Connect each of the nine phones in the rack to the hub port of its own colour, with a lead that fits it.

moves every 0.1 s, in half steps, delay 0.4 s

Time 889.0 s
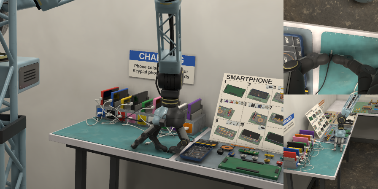C511 R533622597503600503407502538004t500486658i530625657m500512661r470625657e507455540

Ri500492506r500495504
Ri500492506r500493506
Rt500503498m500495498r500492506
R502502498t500504498i500492506
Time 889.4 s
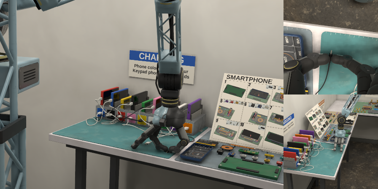C511 R533622597503600503407502538002t500486658i530622659m500511659r470622659e507455540

R502500498m500494497r500495503
R500492498t500505497i500492506m500493496r500493505
R496482501t500506497m500492496r500492505
R483474506500504498500i500492505m500491496r500492505
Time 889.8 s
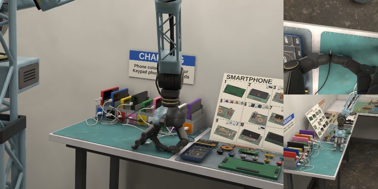C511 R532622597502600503407501538001t500486658i530619661m500510660r470617664e508455539

R468470513500510500500i500492505m500490495r500492505
R456474515500522502500t500507496i500492505m500489494r500492505
R446482517503532504500t500508496i500492505r500492505
R447490519503540504500i500492505m500489494r500494503
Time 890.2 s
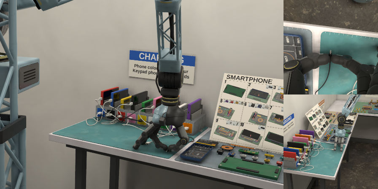C511 R531619597502600503408501538001t500486658i530612666m500511660r470609669e506452539

R445496520503542505500i500492504
R446504517504542507500
R448512515504540507500i500496502r500497501
R454518516503532505500
